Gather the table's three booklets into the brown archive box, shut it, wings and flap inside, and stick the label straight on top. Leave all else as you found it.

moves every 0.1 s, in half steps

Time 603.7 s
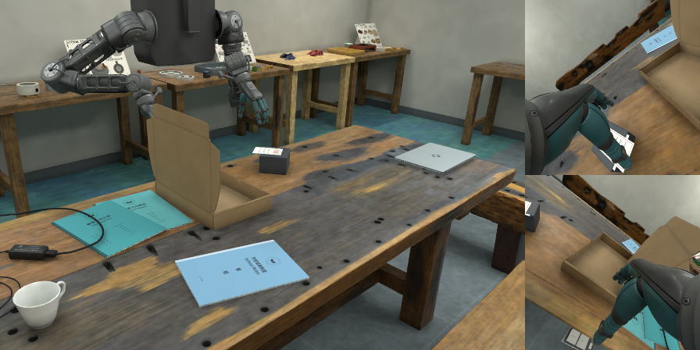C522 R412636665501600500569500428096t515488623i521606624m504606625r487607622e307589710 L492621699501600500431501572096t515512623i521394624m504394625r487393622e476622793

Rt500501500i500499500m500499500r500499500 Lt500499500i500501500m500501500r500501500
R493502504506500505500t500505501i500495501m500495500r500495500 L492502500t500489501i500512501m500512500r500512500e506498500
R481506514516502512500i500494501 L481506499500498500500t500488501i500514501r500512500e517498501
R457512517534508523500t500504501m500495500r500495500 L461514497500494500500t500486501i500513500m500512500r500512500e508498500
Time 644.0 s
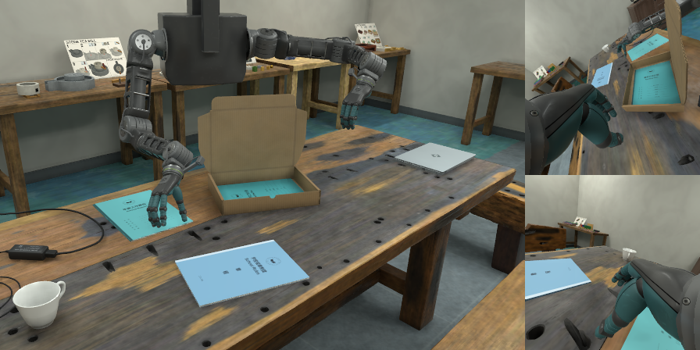C522 R437662562523589461450476417090t515494624i521599626m504600626r488600621e385630678 L580613661500600500561500579034t515478625i521429626m504429625r487428621e584565766

R449552490549530496500e512470448
R463536495533520498500
R481522499516510499500
hold
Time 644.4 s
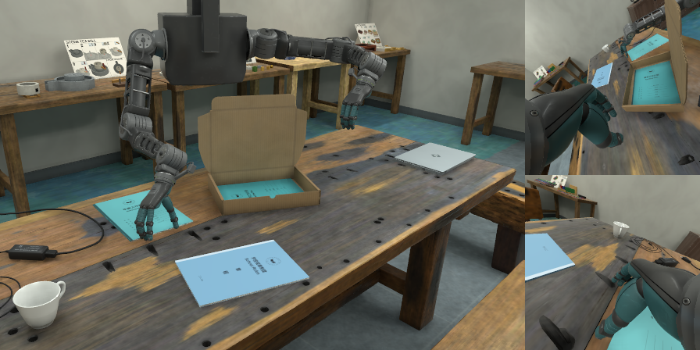C522 R431669561521595477440494420090t515494624i521599626m504600626r488600621e387626671 L580612661500600500561500579034t515478625i521429626m504429625r487428621e584565766

hold
hold
hold
R500504500
R500512500
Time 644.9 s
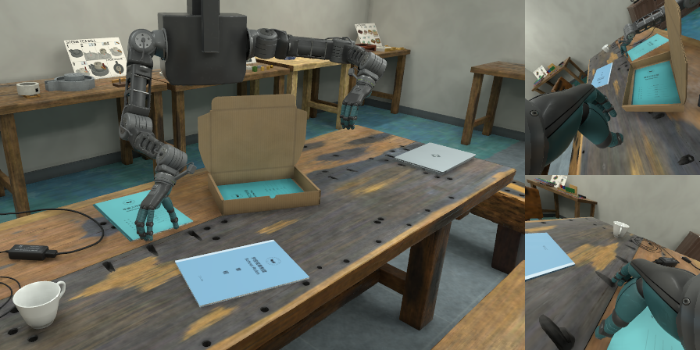C522 R431670561521595477440494420090t515494624i521599626m504600626r488600621e388626671 L580613661500600500561500579034t515478625i521429626m504429625r487428621e584565766

R499518502
R499518502
R494516508
R490518516
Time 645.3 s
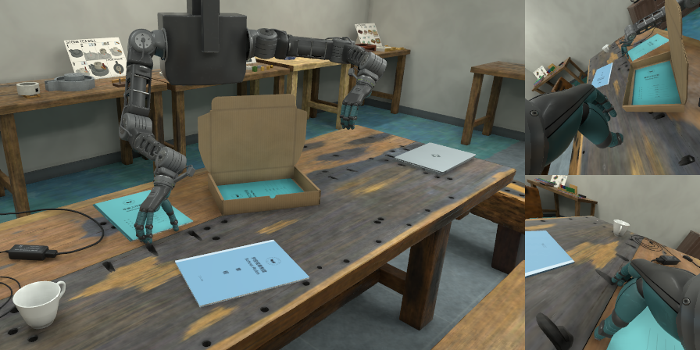C522 R430672561522595477440494420091t517493624i521599626m504600626r488600621e387626671 L580612660500600500561500579034t515478625i521429626m504429625r487428621e584565766

R481516529501502502500
R469514543501506502500
R457514559501508502500t495501500m500499500
R448514570502508501500t494501500
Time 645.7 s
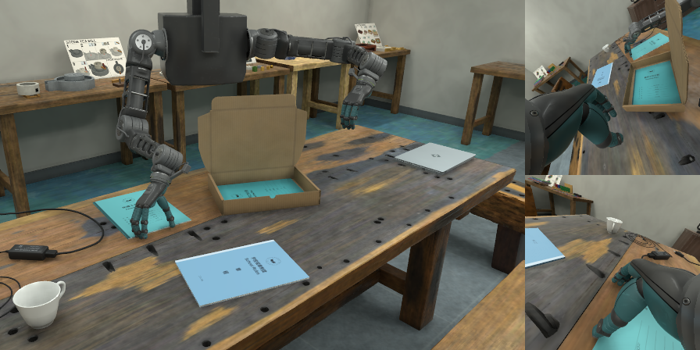C522 R425672569521595476437494423091t519494624i521599626m504600625r489601621e382630677 L580612660500600500561500579034t515478625i521429626m504429625r487428621e584565766

R444514578502510501500t493501500r498498501
R443514582501512502500t492501500m499498500
R445512581501512502500t492502500
R450512578502510501500t491502500
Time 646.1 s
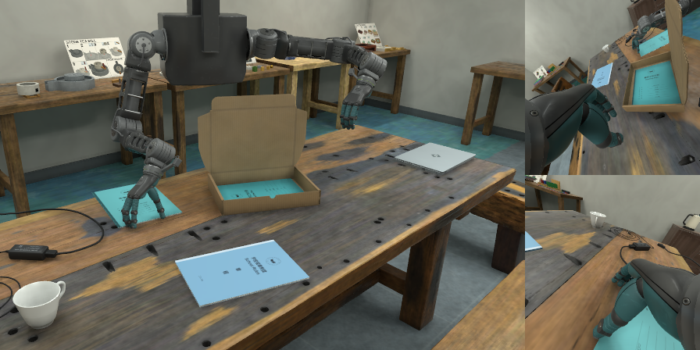C522 R414672584519595474431494428090t518494624i521599626m504598625r488601622e373635691 L580612661500600500561500579034t515478625i521429626m504429625r487428621e584565766

R454512570502508501500m500501500r498497500
R460512562502508501500t492502500m500501500
R471512550t492502500
R482512537501504502500r498498501
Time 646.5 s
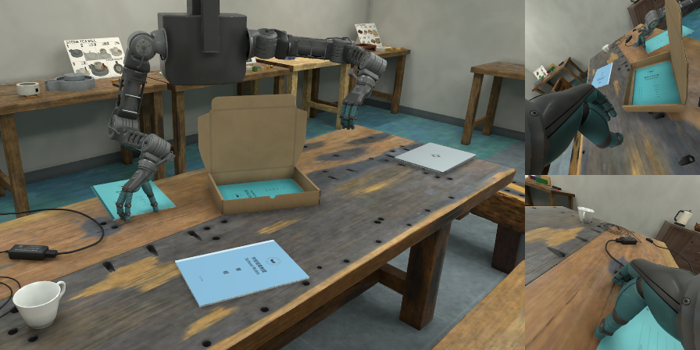C522 R407672594519595474428495431090t515494625i521599626m504599625r488600621e367636701 L580612661500600500561500579034t515478625i521429626m504429625r487428621e584565766

R488512522
Rt498503500i500499500m500499500r500499500
Rt500508502i500496501m500497500
Rt500515502i500493501m500495500r500499500
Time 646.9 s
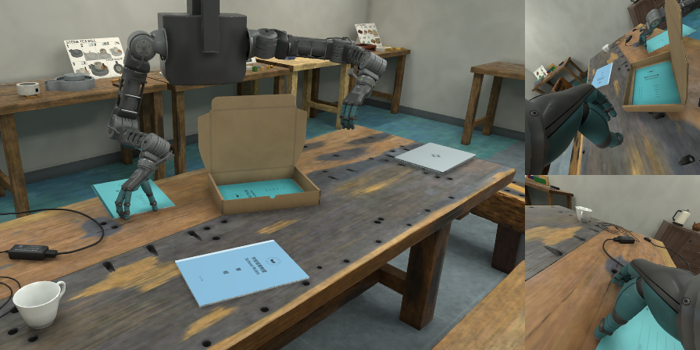C522 R406672595518595474428495431088t516494625i521596626m504598625r488600621e366636703 L580612661500600500561500579034t515478625i521429626m504429625r487428621e584565766

Rt499513502m500497500r499500500
R500506500
R501496496t499505500i500503499m500501500
R498480492498496501500t499503500
